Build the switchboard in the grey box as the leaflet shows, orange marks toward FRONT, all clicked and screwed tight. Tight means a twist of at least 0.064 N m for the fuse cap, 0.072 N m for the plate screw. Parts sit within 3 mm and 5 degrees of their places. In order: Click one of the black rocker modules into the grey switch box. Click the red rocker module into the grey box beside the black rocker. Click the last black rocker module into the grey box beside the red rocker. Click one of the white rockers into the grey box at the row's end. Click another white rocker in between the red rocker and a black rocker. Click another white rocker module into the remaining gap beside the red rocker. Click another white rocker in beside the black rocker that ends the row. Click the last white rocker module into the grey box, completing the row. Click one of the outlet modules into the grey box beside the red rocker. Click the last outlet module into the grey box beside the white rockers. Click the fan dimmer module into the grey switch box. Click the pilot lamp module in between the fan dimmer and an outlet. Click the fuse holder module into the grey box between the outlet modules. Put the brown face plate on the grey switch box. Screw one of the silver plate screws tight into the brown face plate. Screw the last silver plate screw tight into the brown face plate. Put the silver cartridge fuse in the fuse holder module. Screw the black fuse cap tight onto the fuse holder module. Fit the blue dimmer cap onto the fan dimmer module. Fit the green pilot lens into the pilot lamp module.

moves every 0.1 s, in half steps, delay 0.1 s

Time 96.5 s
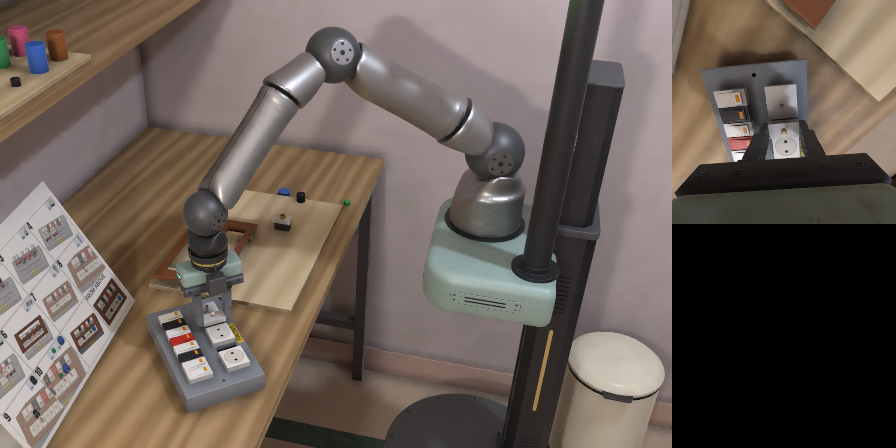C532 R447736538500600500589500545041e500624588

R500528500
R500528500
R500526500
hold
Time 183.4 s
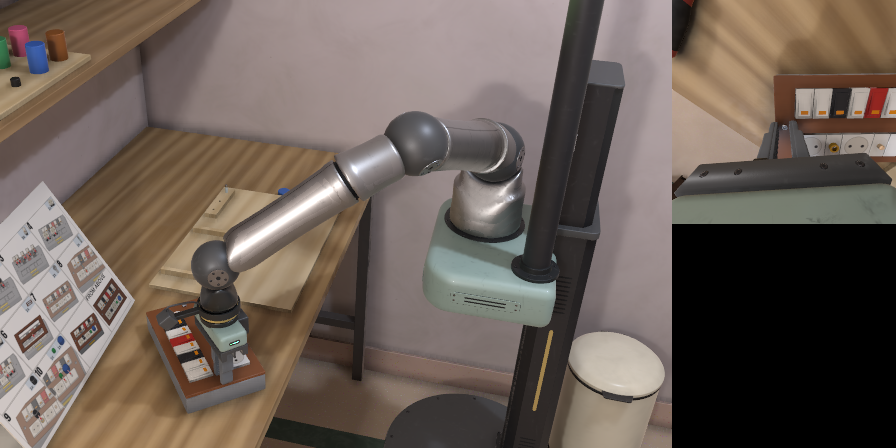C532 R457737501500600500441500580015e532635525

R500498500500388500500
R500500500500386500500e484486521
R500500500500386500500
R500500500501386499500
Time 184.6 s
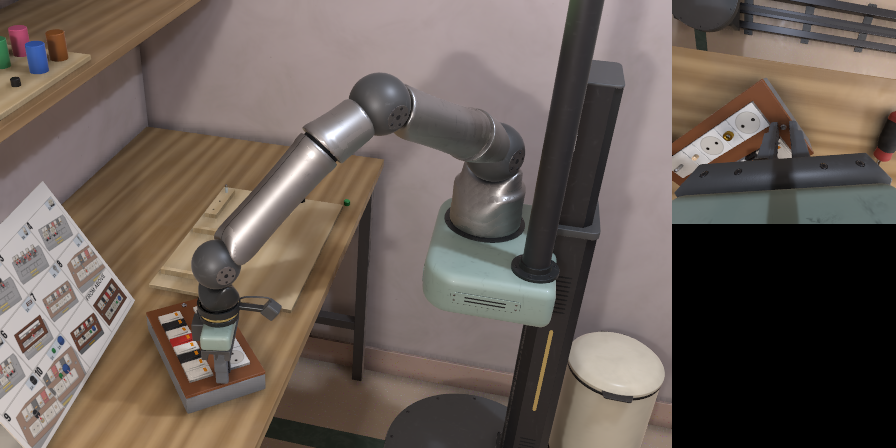C532 R457737501500600500508500400015e519626542

R500500500500388500500
R500500500501388499500e482502522
R500500500501388499500
R500500500500386500500
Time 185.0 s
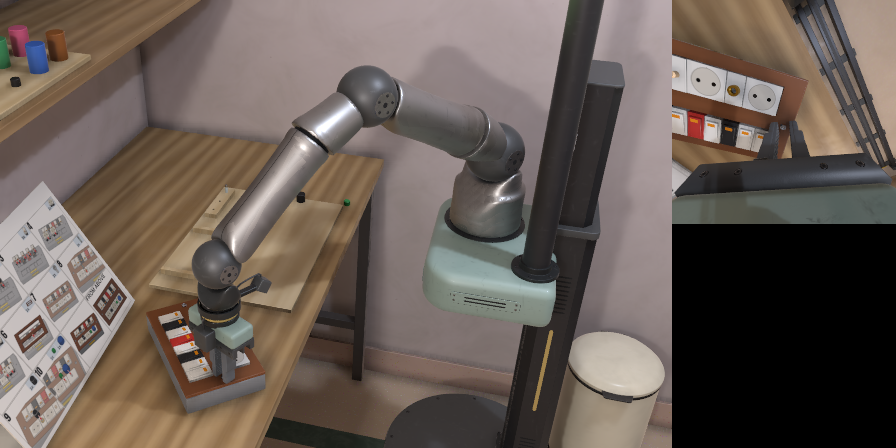C532 R457736501500600500581500442015e514626548

R499500501500386500500
R500500500500388500500
R500500500500388500500
R500500500500388500500
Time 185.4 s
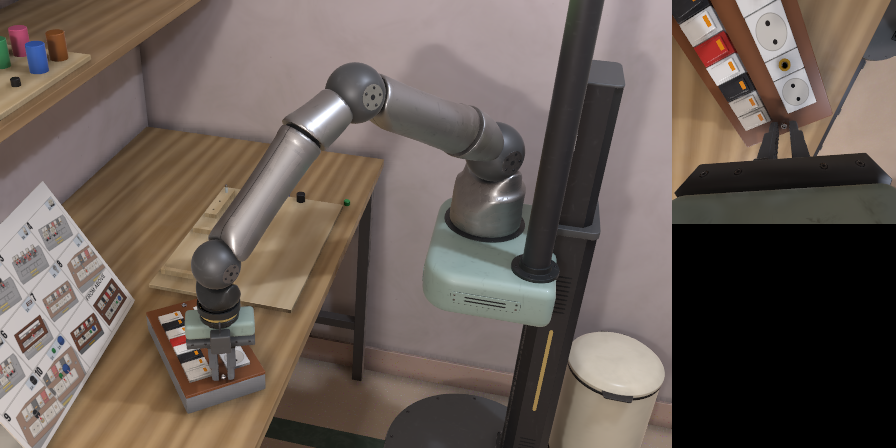C532 R456736501500600500597500524015e509627554

R501500499500386500500
R500500500500386500500
R500502500501388499500
R500502500500388500500
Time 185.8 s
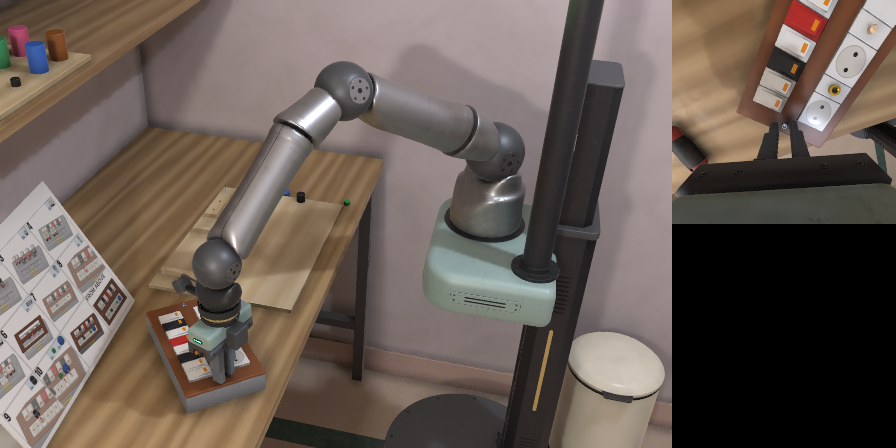C532 R457736501500600500544500590015e505629561

R500500500499388499500
R501500501500388500500
R499504499500388500500
R500504500500402500500
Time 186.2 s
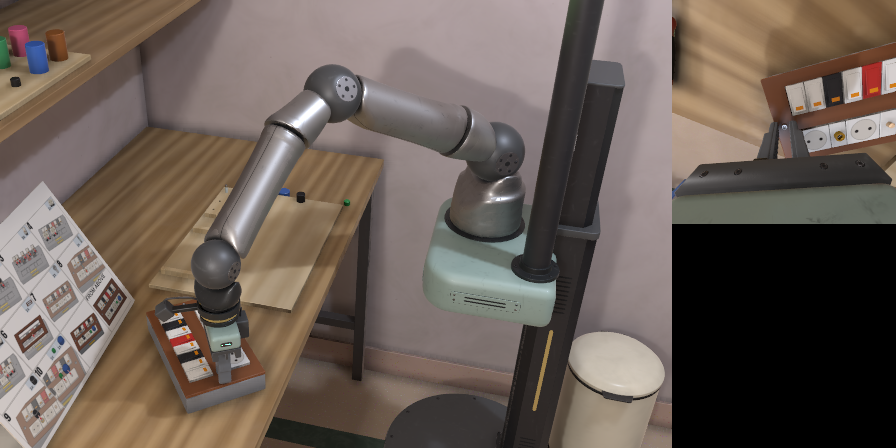C532 R457736501500600500470500595015e500633567

R499504501500430500500
R500502500500460500485
R500502500500484500500
hold
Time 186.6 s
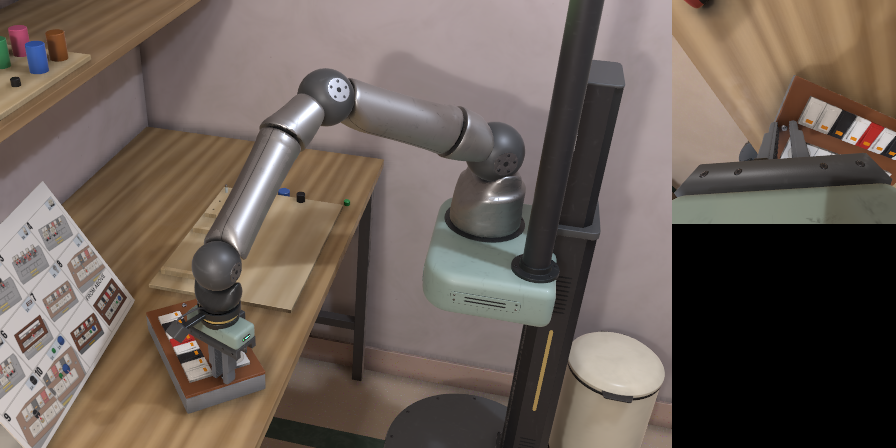C532 R456737501500600500418499557013e498636570

hold
R501500499500516500500
R501500499500544500500
R501500499500572500500
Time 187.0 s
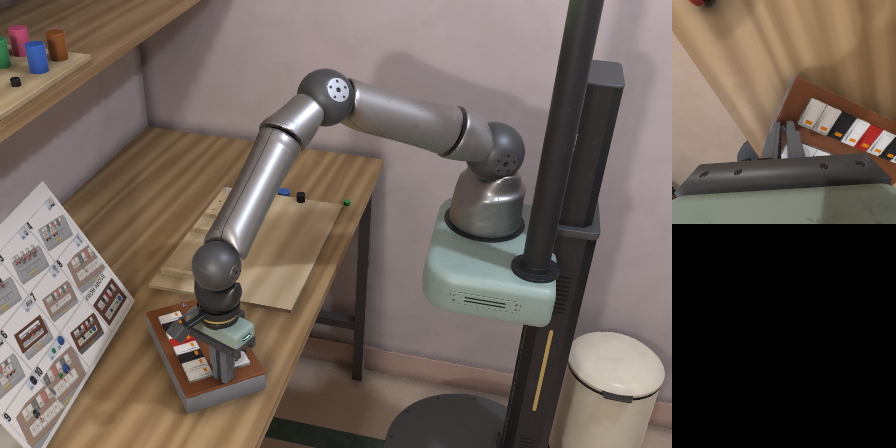C532 R456737501499600500419499559008e498636569

R501500499500596500500
R501500499500610500500
R501502499500612500500
R501502499500612500500
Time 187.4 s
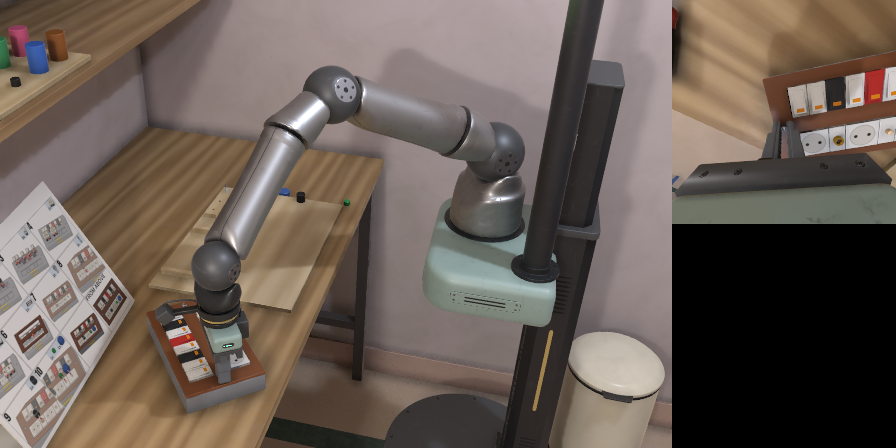C532 R456737501500600500475500597008e501633565

R501500499500614500500
R501502499500614500500
R503502497500612500500
R503502497500614500500
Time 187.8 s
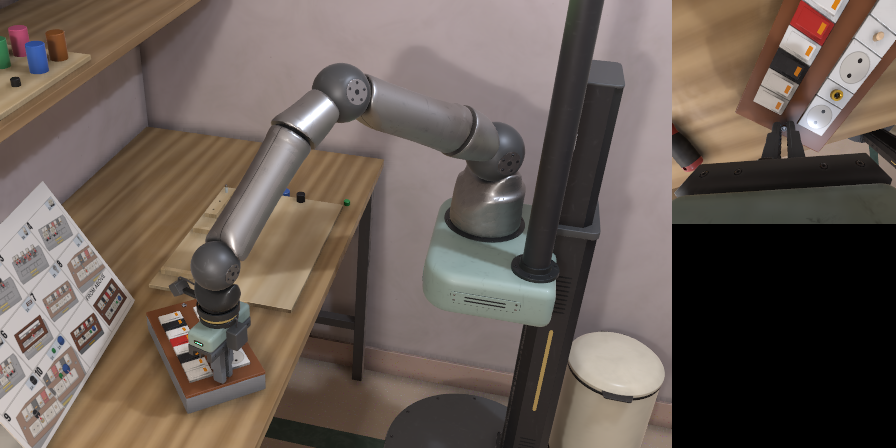C532 R456737501500600500548500588008e505630560

R503502497500614500500
R502502496500614500500
R500502497500612500500e527492464
R500502497500612500500
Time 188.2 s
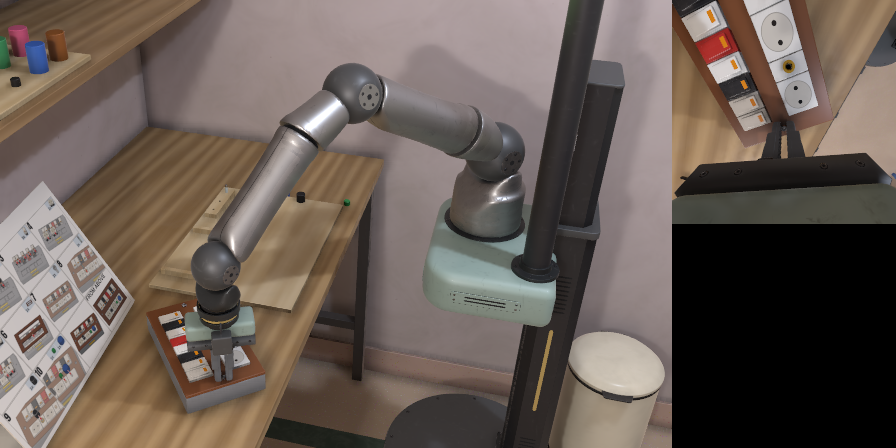C532 R456737501500600500598500520008e509628554

R500502497500614500500
R500502497499614501500
R500502497500614503500
R500502497501614501500
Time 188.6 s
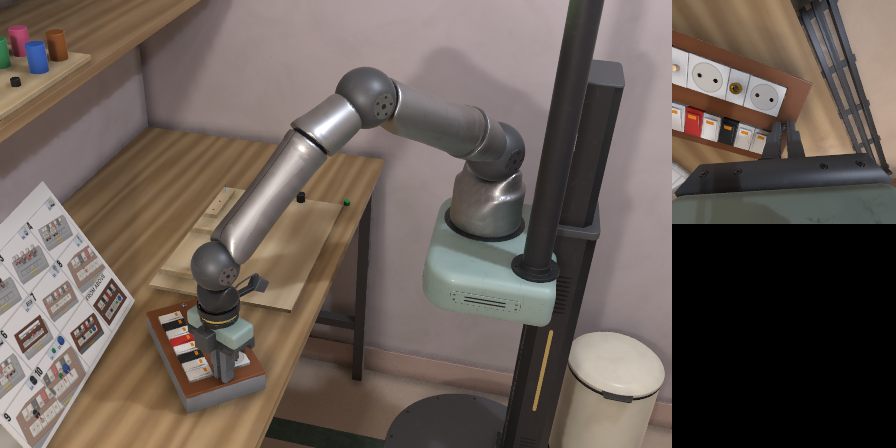C532 R457737501500600500571500430008e514626547

R500502497500612500500
R500502497500612500500
R499502499500612500500
R499502499499612501500
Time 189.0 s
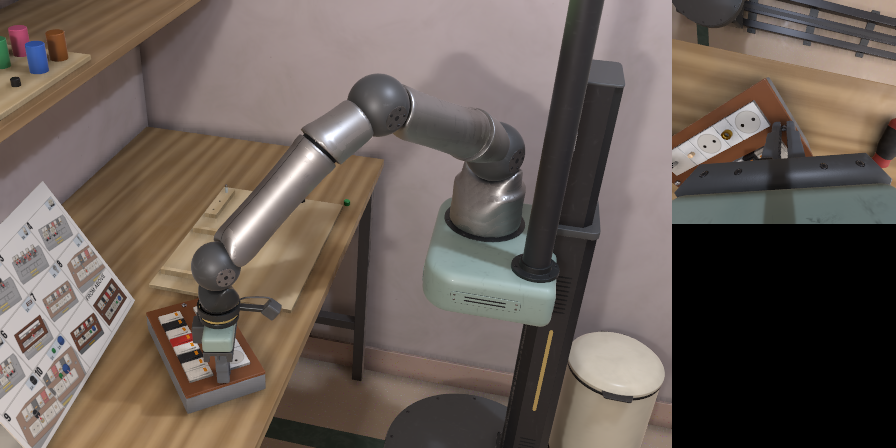C532 R457737501500600500492501400008e519627541

R499502499499614501500
R500502500501614501500
R500502500501612501500
R500502500500612500500
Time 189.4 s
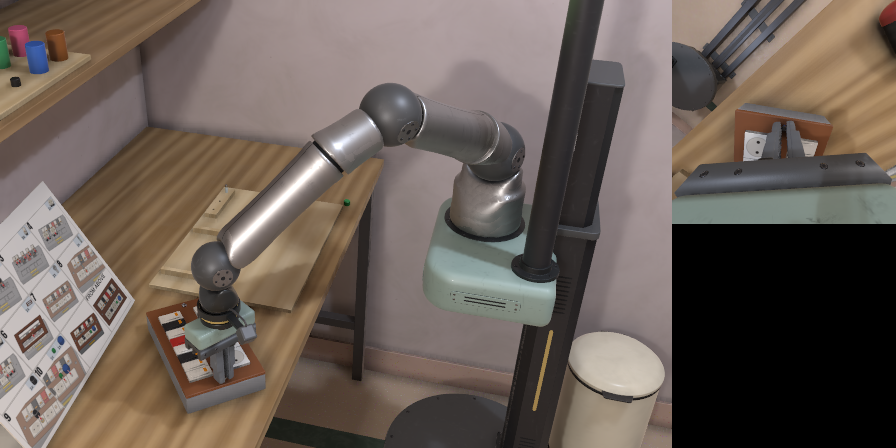C532 R457737501500600500419500442008e524629535

R500502500500614500500
R500502500500614500500
R500502500500612500500e524520470
R501502499501612501500
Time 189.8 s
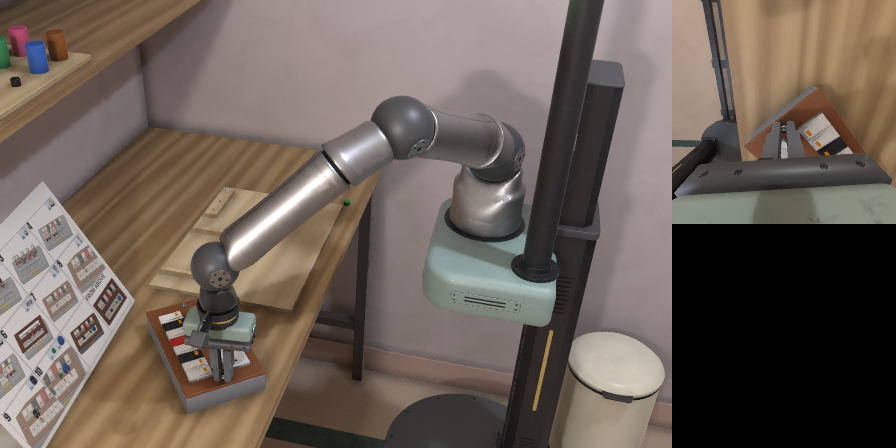C532 R456737501500600500401500514008e528632529

R501502499501614501500
R501502499500596500500
R501502499500570500500
R501502499500542500500
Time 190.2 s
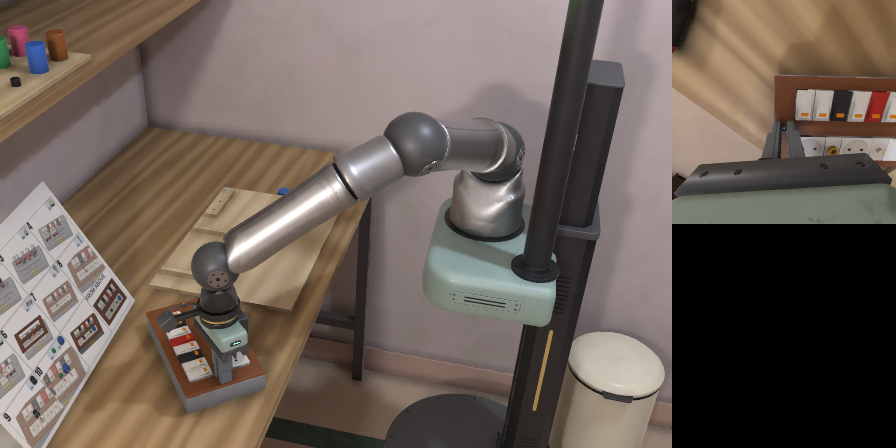C532 R456737501500600500445500584008e533636524

hold
R501500499500502500500
hold
hold
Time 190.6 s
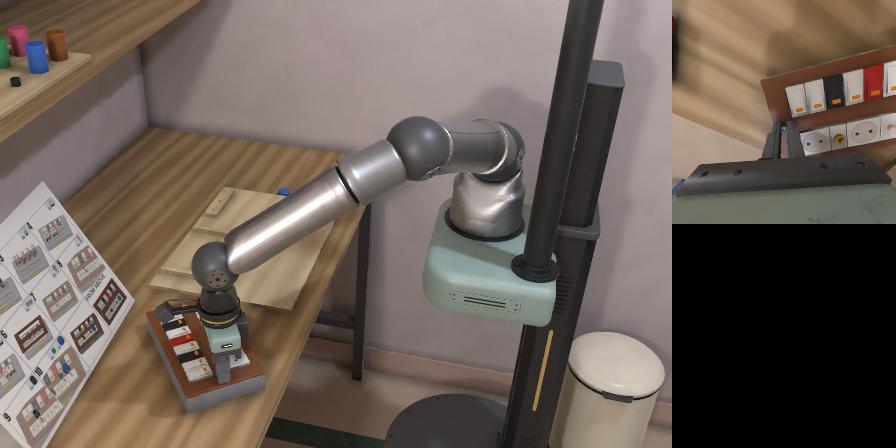C532 R456737501500600500469500595008e534636522

R501502499500500500510
R501502499500500500508
hold
hold
R500496500500484500500
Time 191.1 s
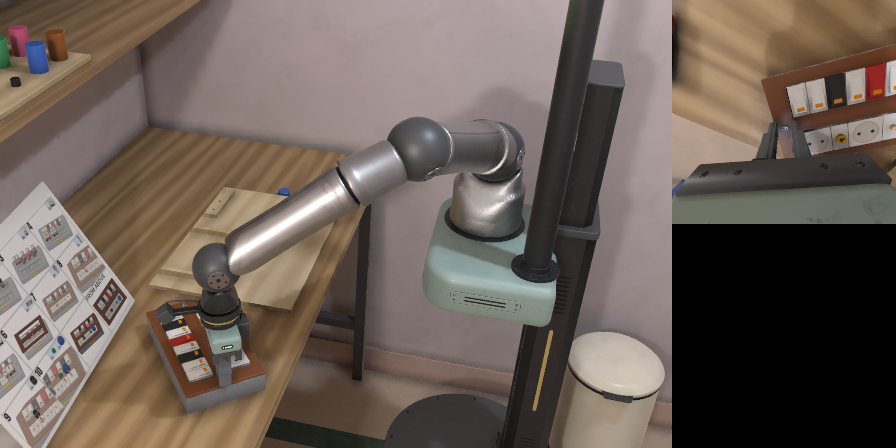C532 R457738501500600500469500595018e534637522

R500492500500456500500
R500492500500426500500
R500498500501404499500
R499500501501392499500
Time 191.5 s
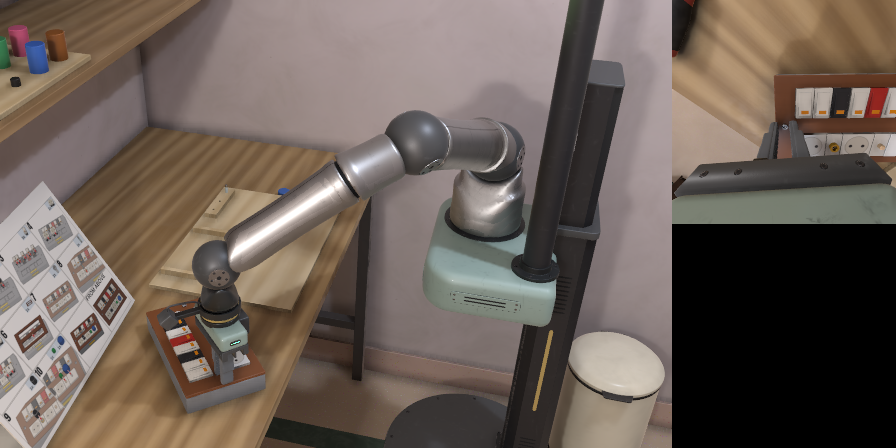C532 R457737501500600500440500580016e533634524

R500500500500386500500
R500498500499386499500e485486522
R500498500500388500500
R500502500500388500500
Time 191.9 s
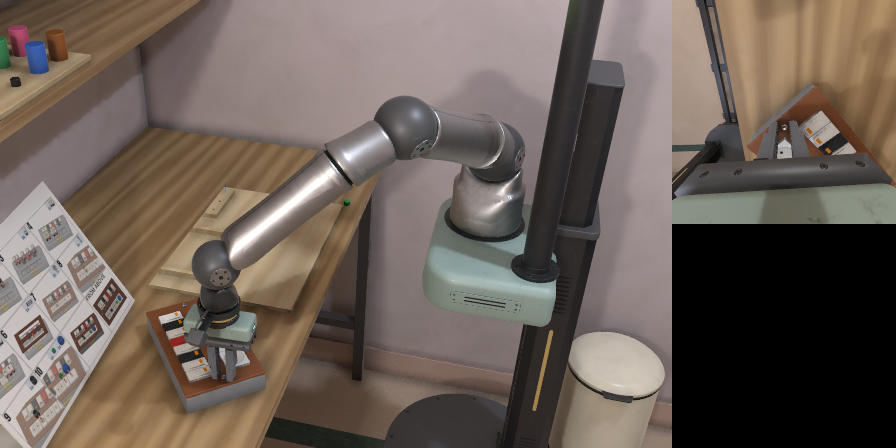C532 R457736501500600500400500508016e529631529

R500500500500386500500
R500500500500386500500
R501500501501388499500
R499500501501388499500
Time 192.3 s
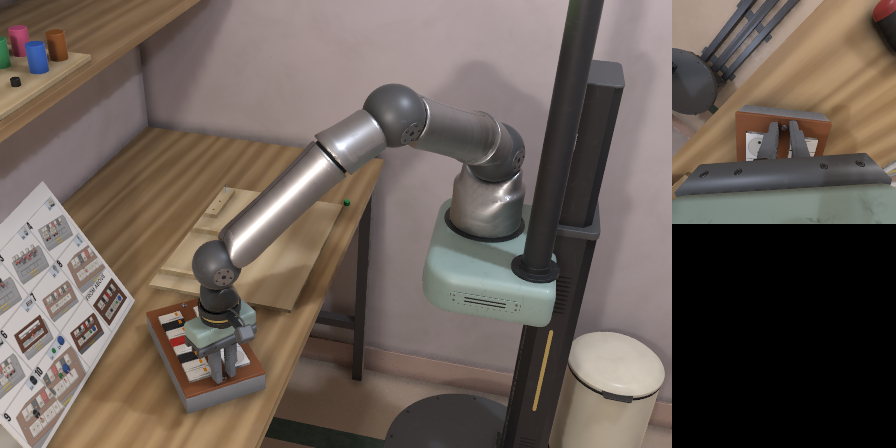C532 R457737501499600500430500429016e524628535

R500500500499386499500
R500500500499388499500
R500500500500388500500
R500500500500388500500
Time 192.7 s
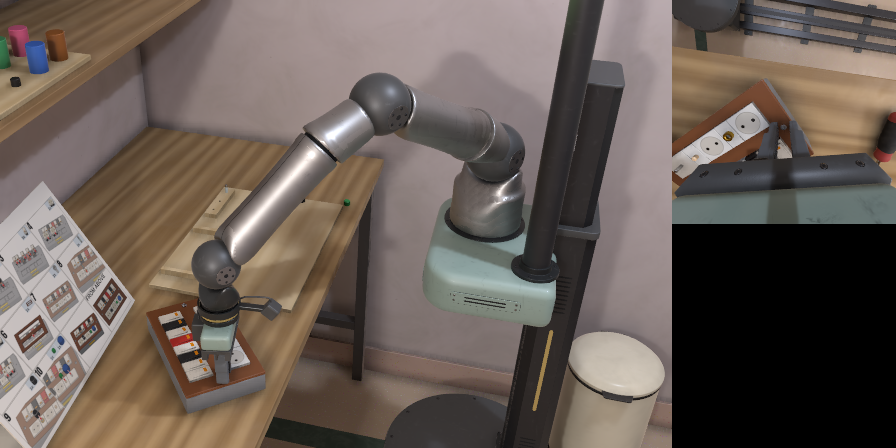C532 R457737501500600500508500400016e519626542

R500500500500388500500
R500500500500386500500
R500500500500386500500
R500500500500388500500
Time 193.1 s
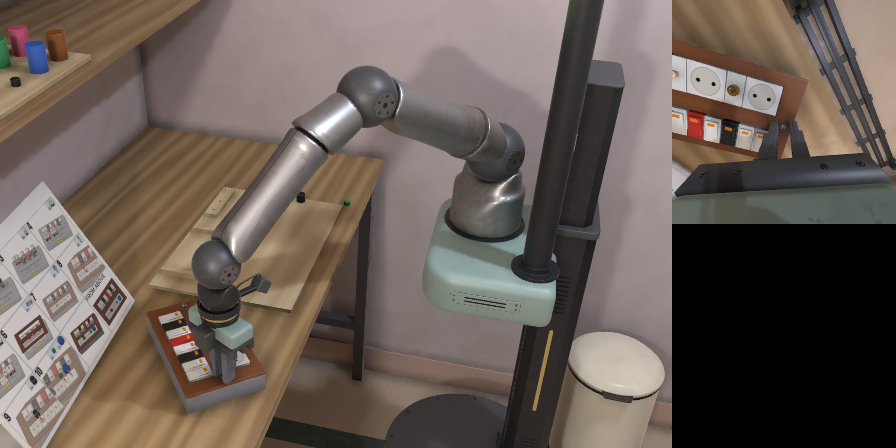C532 R457737501500600500581500442016e514626549

R500500500500388500500e482504522
R500500500500388500500
R501500499500386500500
R500500500500388500500
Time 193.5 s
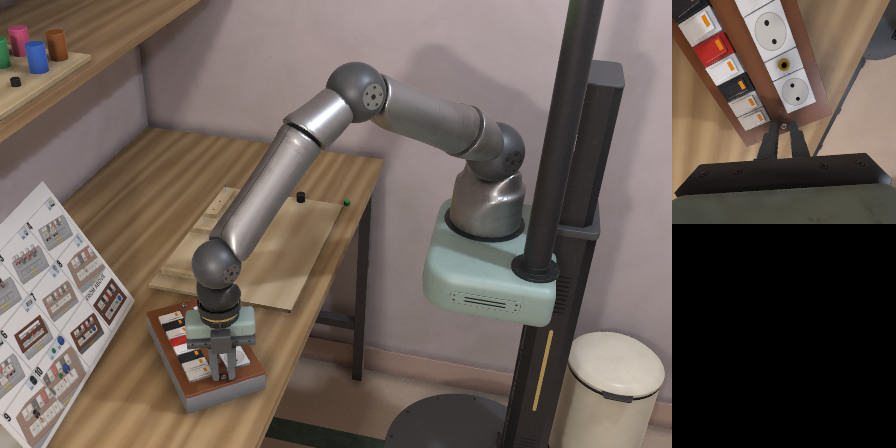C532 R457736501500600500597500524016e509627554

R500500500500388500500
R499500501500386500500
R500500500500388500500
R500502500500388500500
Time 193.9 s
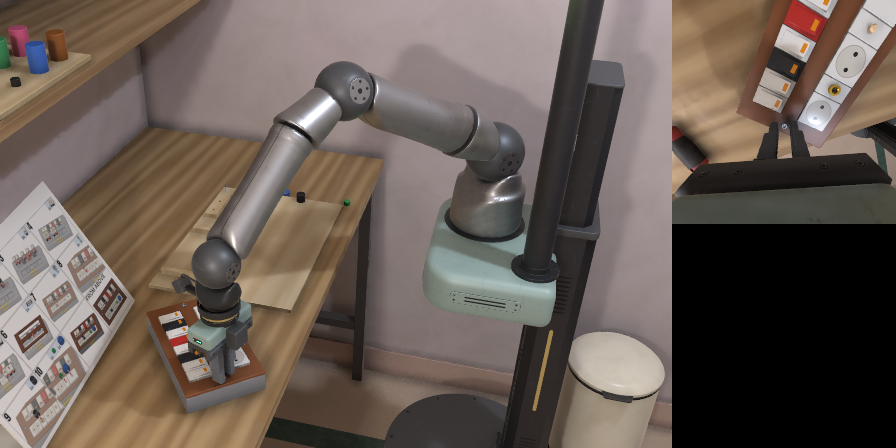C532 R457736501500600500544500590016e505629561

R500500500500386500500
R500502500500386500500
R500504500500386500500
R500506500500404500500
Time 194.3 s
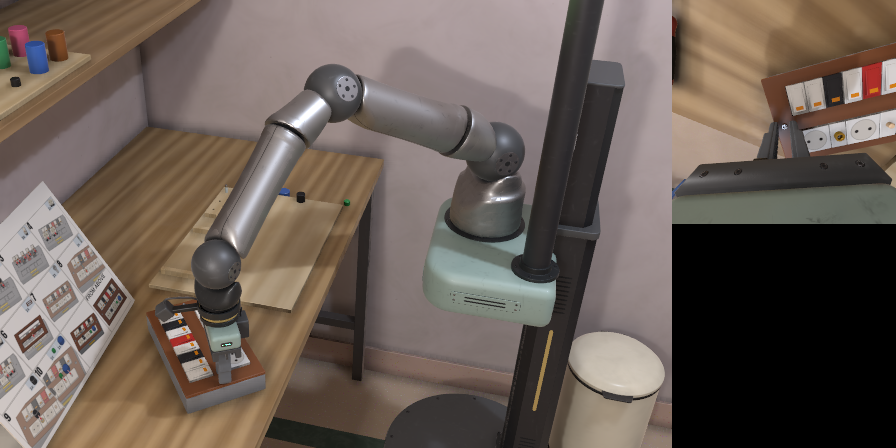C532 R457737501500600500460500591016e500633566

R500506500500432500500
R500502500500460500484
R500502500500484500500
R501500499500496500500
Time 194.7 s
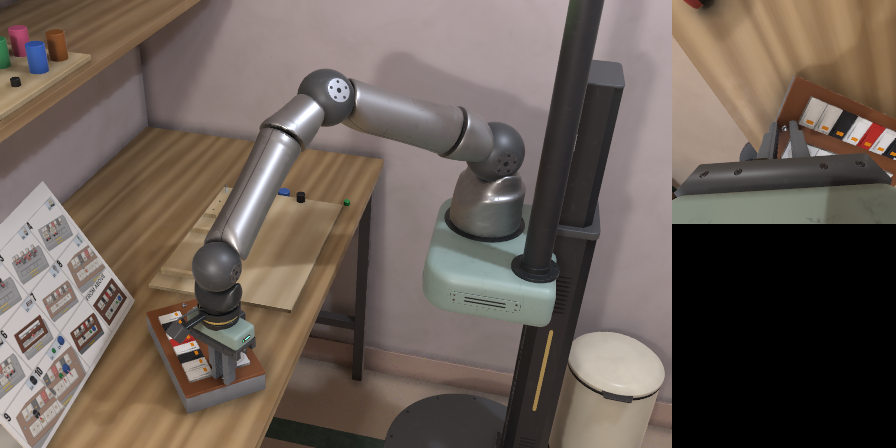C532 R456737501500600500418499557009e498636569

hold
R501500499500516500500
R501500499500544500500
R501500499500572500500
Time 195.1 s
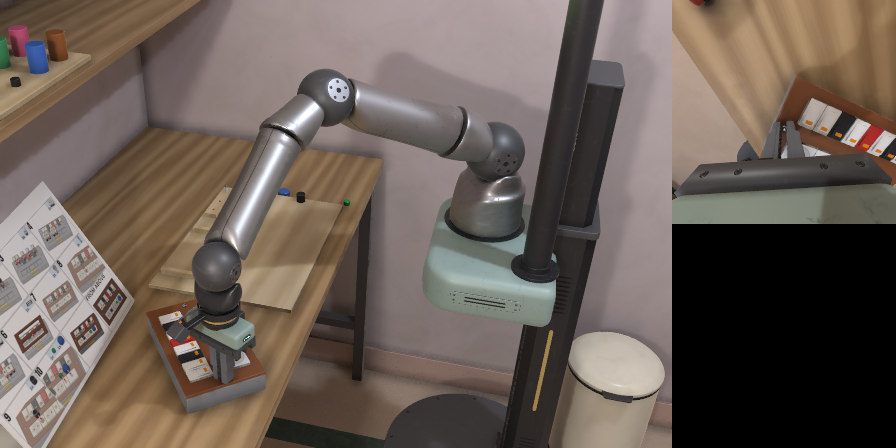C532 R456737501500600500419499559008e498636569

R501500499500596500500
R501502499500610500500
R501500499500614500500
R501502499500614500500
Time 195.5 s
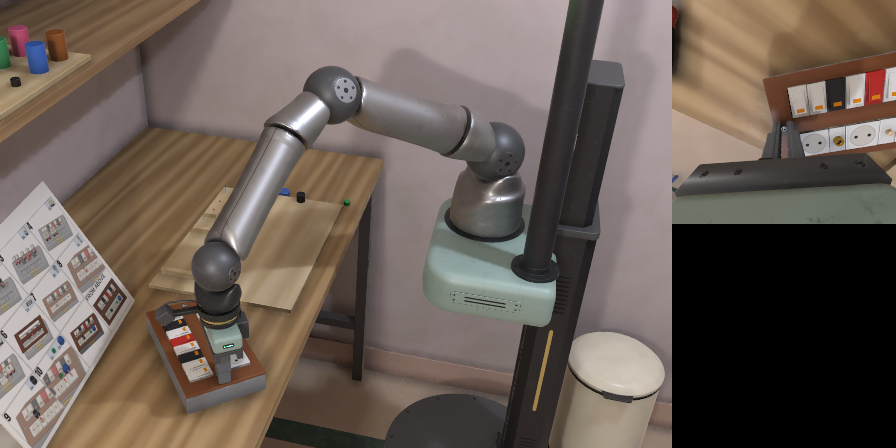C532 R456737501500600500464499593008e501633565

R501502499500614500500
R501502499500614500500
R503502497500614500500
R503502497500614500500
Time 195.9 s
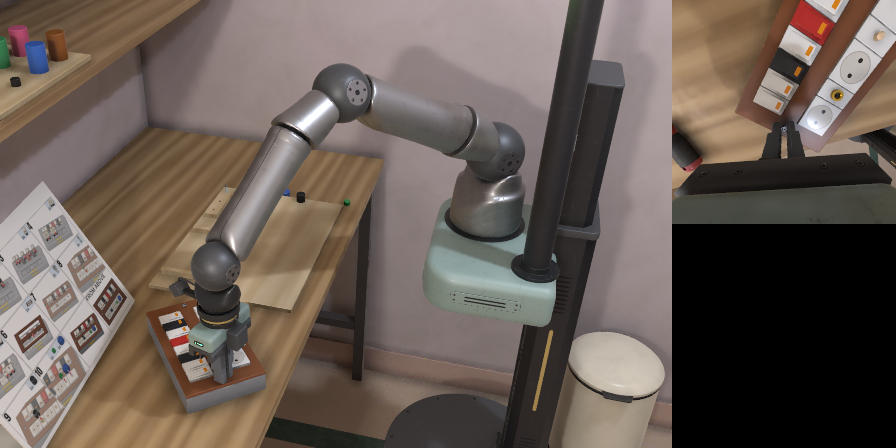C532 R456737501500600500557500582008e505630560

R502502496500614500500
R500502497500614500500
R500502497500612500500
R500502497499612501500
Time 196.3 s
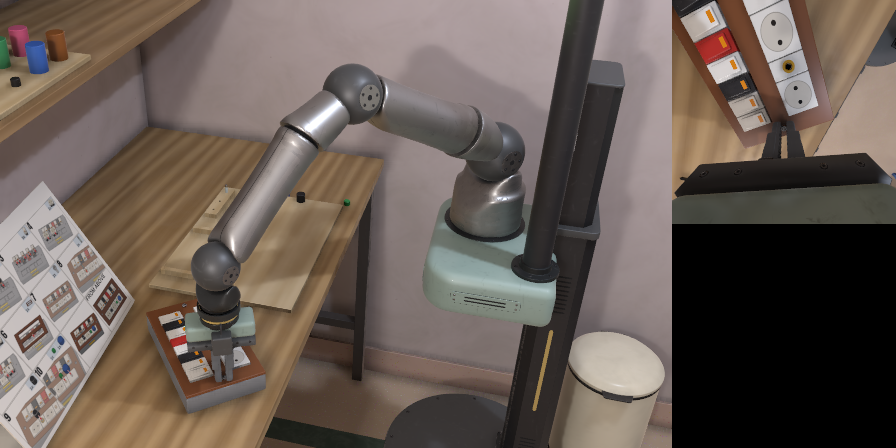C532 R457738501500600500598500519008e509628554

R500502497499614501500e527494464
R500502497500614500500
R500502497500614500500
R500502497501614501500
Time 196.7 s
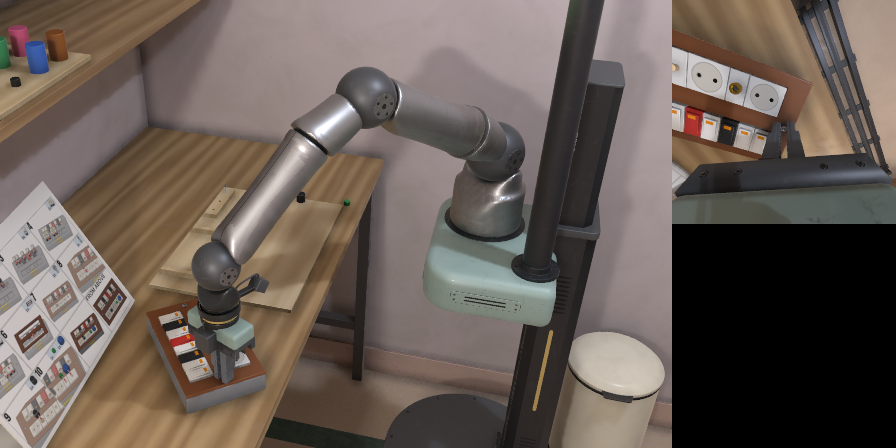C532 R457738501500600500572500430008e515627547

R500502497501614501500
R500502497499614501500
R499502499499612501500
R499502499500612500500
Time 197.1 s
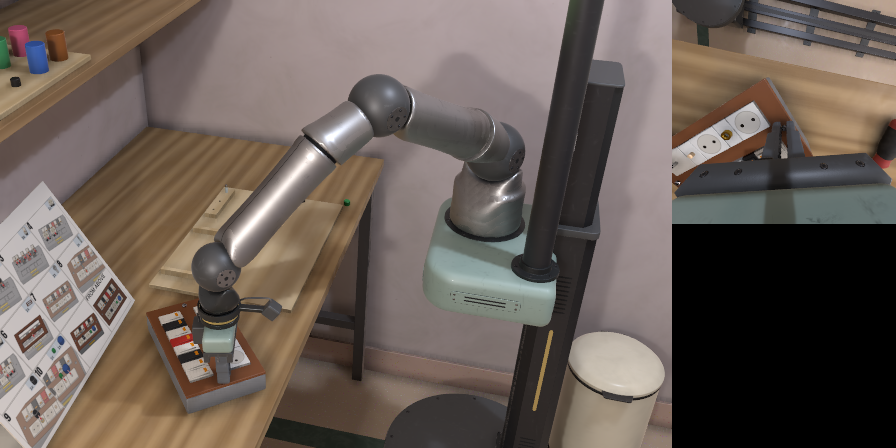C532 R457738501500600501503501400008e520627540

R499502499500614500500
R499502499500614500500
R500502500501612501500
R500502500501612501500
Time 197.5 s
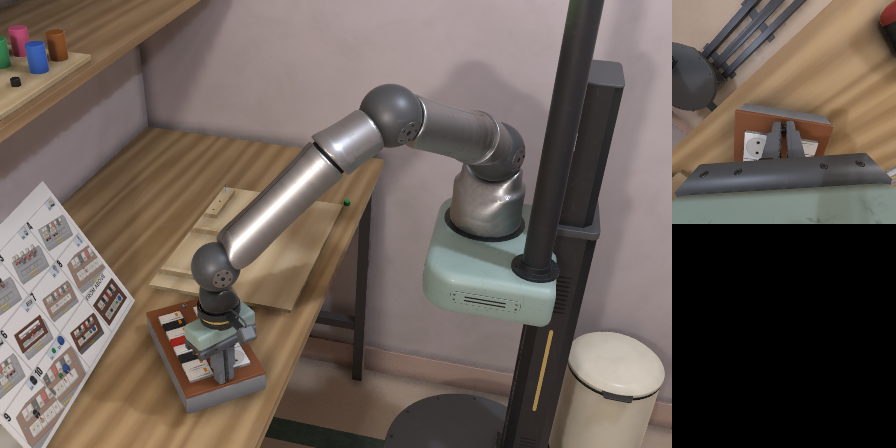C532 R457738501500600500426500433008e524629534

R500502500500614500500
R500502500500614500500
R500502500501612501500
R500502500501612501500e525520471
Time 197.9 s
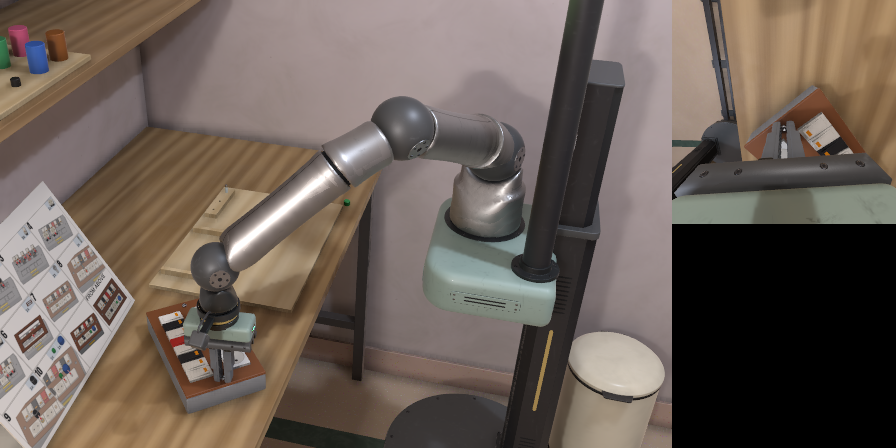C532 R457738501500600500403500524008e528632529

R501502499500614500500
R501502499500598500500
R501502499500570500500
R503502500500542500500
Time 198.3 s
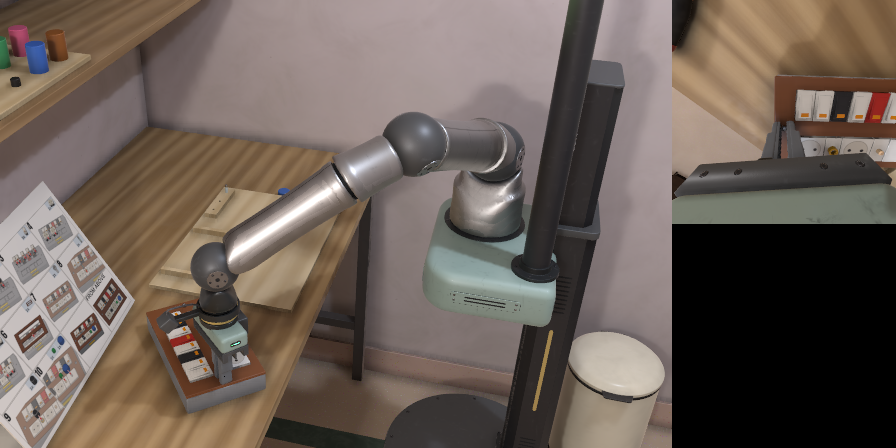C532 R456738501500600500451500587008e533636524

R503502500500518500500
hold
hold
R501502499500498500510
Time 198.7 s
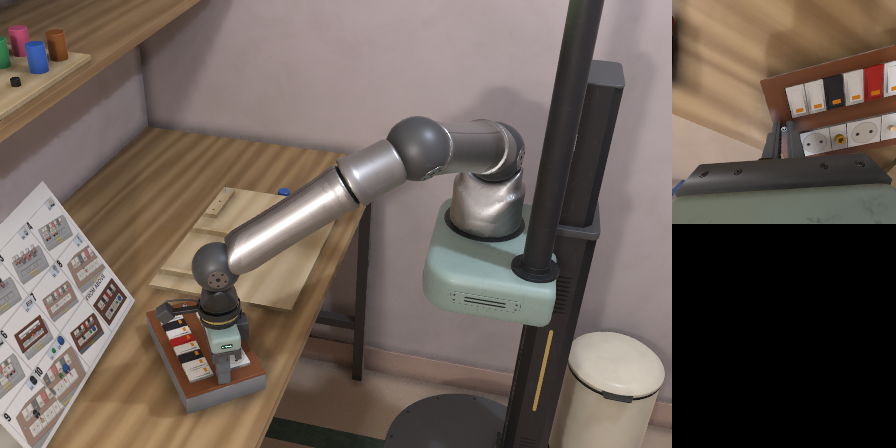C532 R456738501499600500469500595008e534636523

R501502499500498500508
R501498499
R501488501
R500476506e507488502
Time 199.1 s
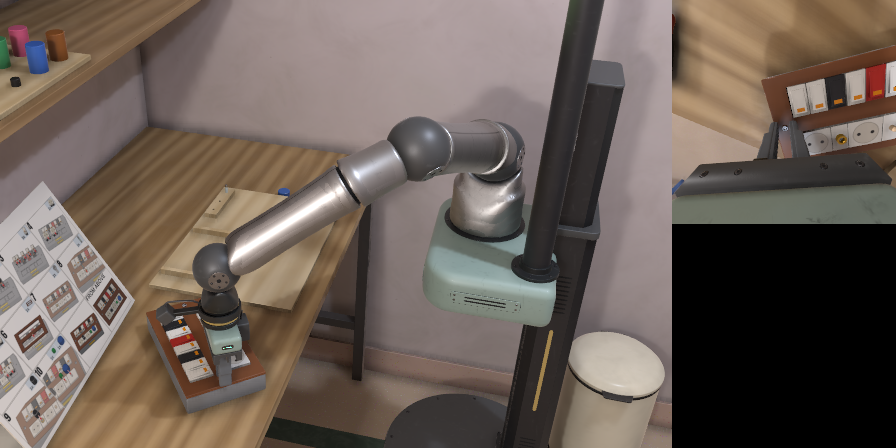C532 R457738501499600500468500595016e534636522

R496466534500492500500e502474511
R492464565501486499500e496460525
R486472600500484500500e487454536
R485486623500484500505
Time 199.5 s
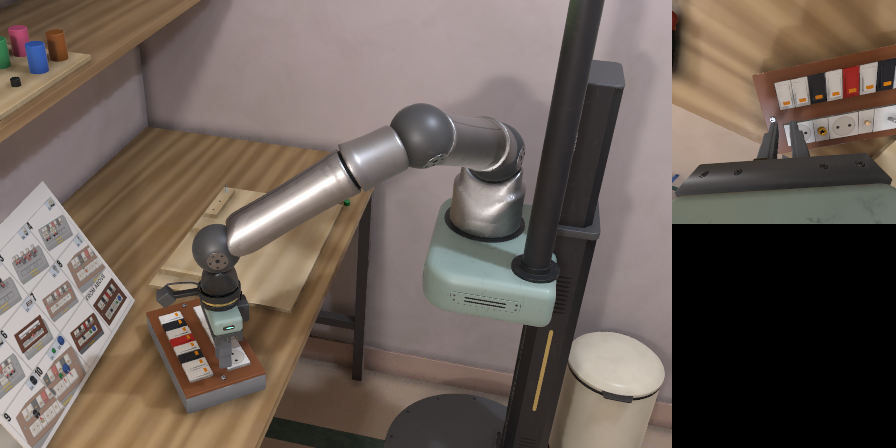C532 R456731508500600500463499593016e534631525

R484494630500484500500
R484498627501482499500
R487500627501480499500
R485500628500478500500
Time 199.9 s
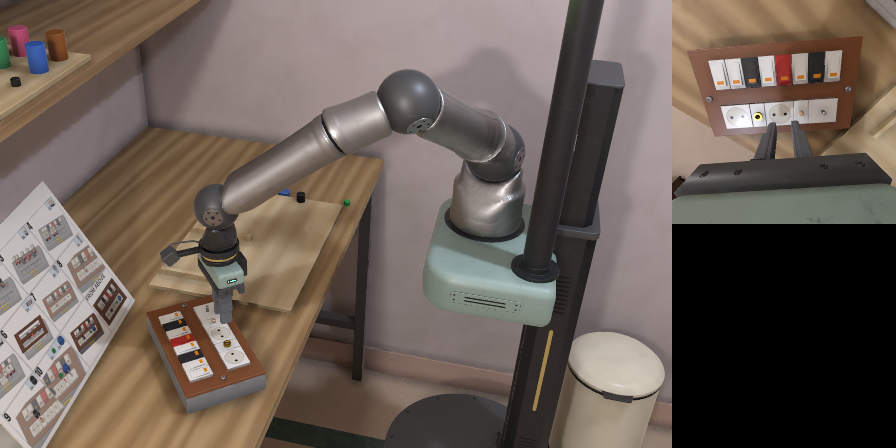C532 R452729536500600500451500587021e529622536

R485500628500476500500
R485500628500476500500
R485500628500476500500
R484498630501476499500e462494562
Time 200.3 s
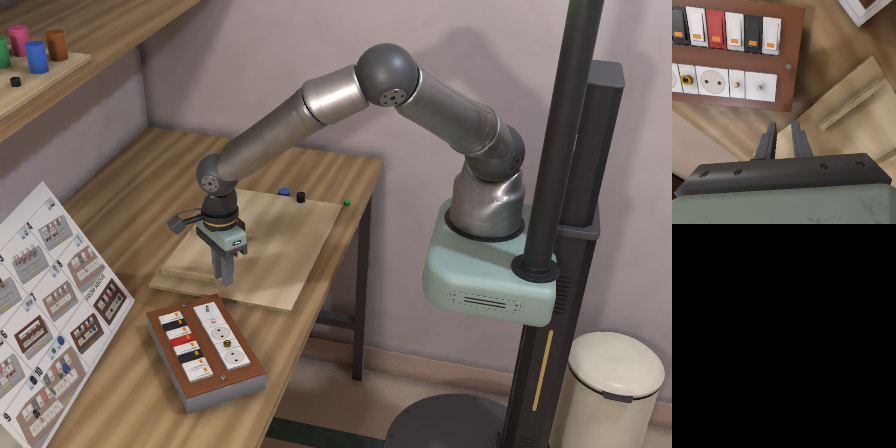C532 R449729564499600500437500577021e521616550

R484500630501476499500e464500564
R485502628500476500500e463500569
R484500630500474500500
R485498628500474500500
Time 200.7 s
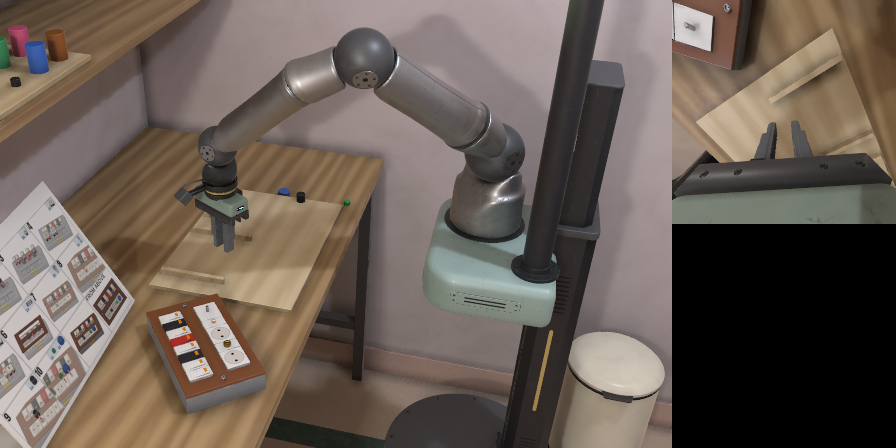C532 R446729593500600500423500564021e512615565

R485500628500476500500
R485500628500478500500
R485500628500478500500
R485500628500478500500
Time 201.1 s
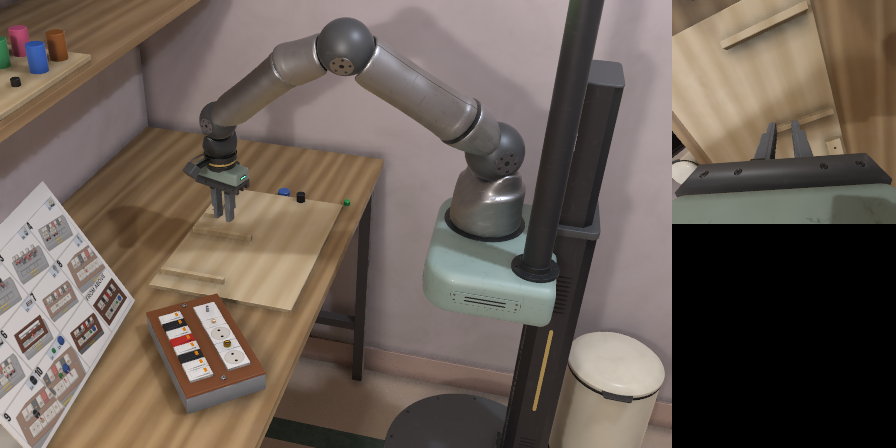C532 R443729621500600500413500549021e505618583

R485500628500480500500
R484500630501484501500
R485504625501486501500
R487508616500486500500
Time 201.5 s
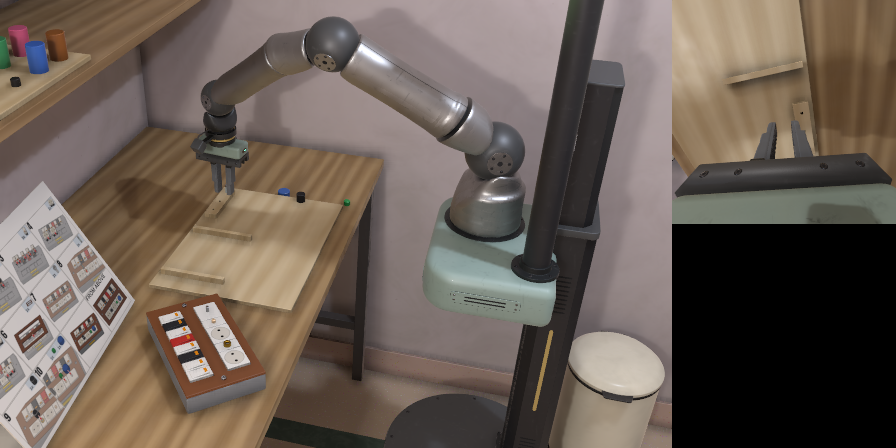C532 R440729646500600500407500536021e500624602

R490516586500488500500
R492520553501488501500
R495514524
R500504508
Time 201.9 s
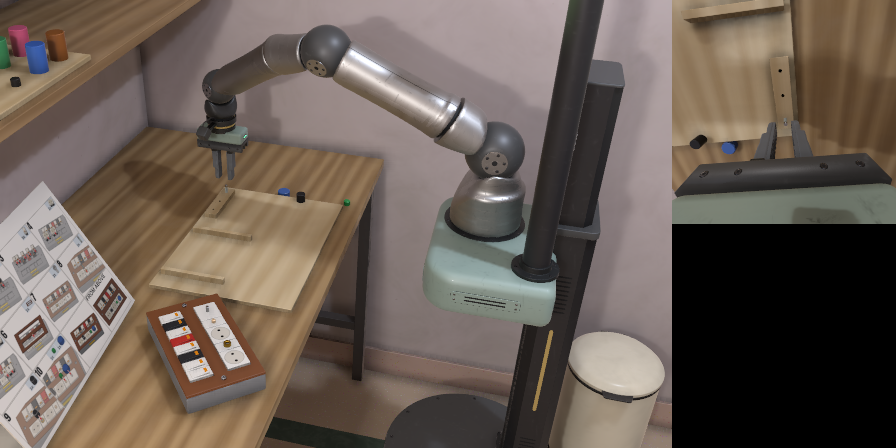C532 R437732669500600500403500525021e497632616

hold
hold
R499514499
R499526499
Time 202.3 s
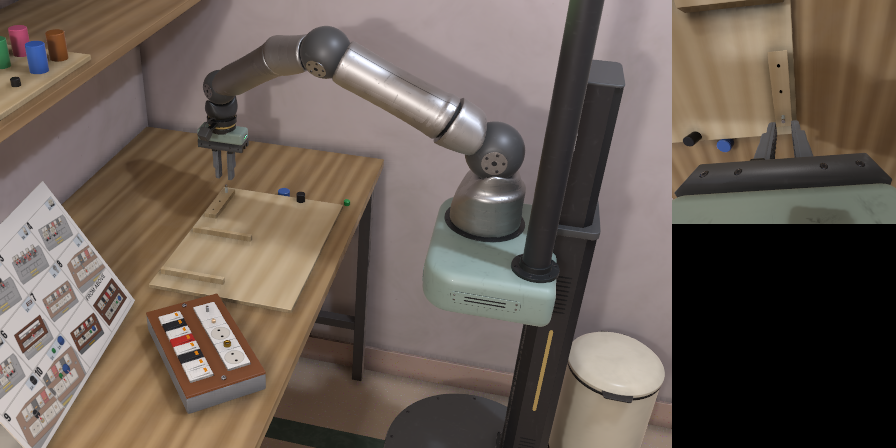C532 R437733671500600501403500524021e497633617

R500532500
R501528499499500501500e493516501
R501516499
R500504500500500500480
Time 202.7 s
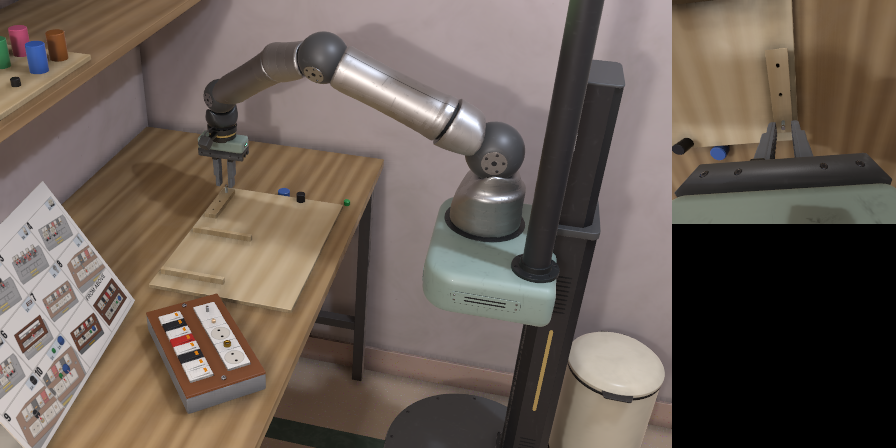C532 R437739670500600500403500525021e496636617

R500500500
hold
hold
R500498500
R500484500
